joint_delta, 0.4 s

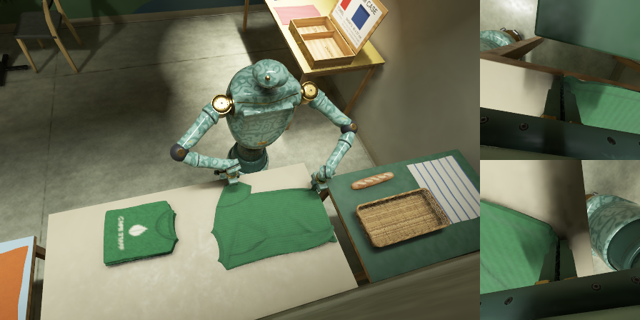R joints 73 57 -107 128 79 -84 13, 309 -233 815, 0 -1 -100, -100 0 0, 3. L joints 68 47 -87 96 -137 88 115, 459 252 815, 0 -1 -100, 100 -1 0, 2. Torso joints 342. Base. Camera 988 -478 2293, -48 20 -86, 26 96 8

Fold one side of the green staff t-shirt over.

R539509511522559465506498 L512503502506504513494498 B500500500
